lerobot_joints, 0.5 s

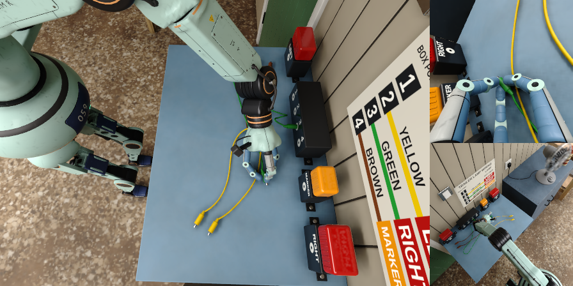R joints 2 57 77 -69 47 -55, 624 -196 15, 19 -69 -70, -20 67 -71, 10, tips 0 -13 144, 13 5 144, -12 5 144. Torso joints 285. Base. Camera 492 -363 628, -1 39 -92, 100 4 0
{"j1.pos": 2.2, "j2.pos": 57.4, "j3.pos": 77.0, "j4.pos": -68.6, "j5.pos": 46.6, "j6.pos": -55.2, "grip.pos": 7, "thumb_x.pos": 0.0, "thumb_y.pos": -12.7, "thumb_z.pos": 144.0, "index_x.pos": 12.8, "index_y.pos": 4.7, "index_z.pos": 143.9, "middle_x.pos": -12.0, "middle_y.pos": 5.0, "middle_z.pos": 144.0, "t1.pos": 285.3, "forward.pos": 0.0, "left.pos": 0.0, "turn_left.pos": 0.0}

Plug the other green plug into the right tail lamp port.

{"j1.pos": 2.3, "j2.pos": 58.1, "j3.pos": 76.3, "j4.pos": -68.6, "j5.pos": 46.5, "j6.pos": -55.1, "grip.pos": 0, "thumb_x.pos": 0.0, "thumb_y.pos": -8.4, "thumb_z.pos": 142.7, "index_x.pos": 5.3, "index_y.pos": 3.1, "index_z.pos": 141.2, "middle_x.pos": -5.2, "middle_y.pos": 3.0, "middle_z.pos": 141.3, "t1.pos": 285.2, "forward.pos": 0.0, "left.pos": 0.1, "turn_left.pos": 0.0}
